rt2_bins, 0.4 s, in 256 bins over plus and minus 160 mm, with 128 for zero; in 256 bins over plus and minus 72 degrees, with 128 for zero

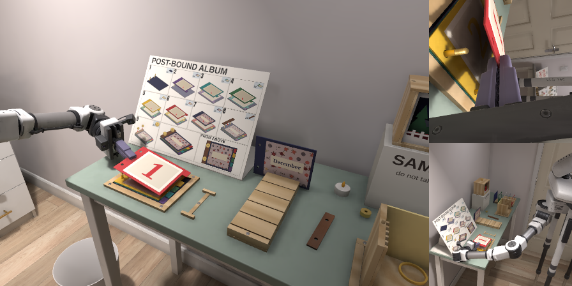R 681 104 58, -41 -89 -22, -10 -19 98, 1. Base. Camera 131 -333 468, 83 29 -48, 34 -94 1

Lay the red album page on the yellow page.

0 127 130 127 129 132 129 254 128 128 128
